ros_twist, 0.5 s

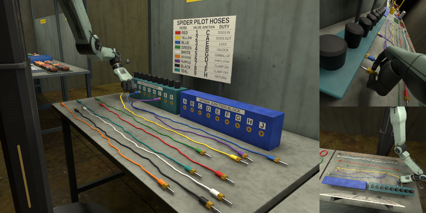R 444 374 54, 12 8 -99, 22 -97 -5, 2, tips 23 40 128, 25 70 131, 8 53 76, -13 51 68. Base. Camera 62 -1089 415, 36 89 -29, 93 -38 0

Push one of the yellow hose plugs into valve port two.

twist: {linear: {x: 0.016, y: 0.004, z: -0.002}, angular: {x: 0.00, y: 0.00, z: 0.00}}
gripper: {position: 0.000}
thumb: {thumb_x: 0.002, thumb_y: -0.002, thumb_z: 0.003}
index: {index_x: 0.000, index_y: 0.000, index_z: 0.000}
middle: {middle_x: 0.000, middle_y: 0.002, middle_z: -0.002}
ring: {ring_x: 0.000, ring_y: 0.000, ring_z: 0.000}
cmd_vel: {linear: {x: 0.000, y: 0.000}, angular: {z: 0.000}}
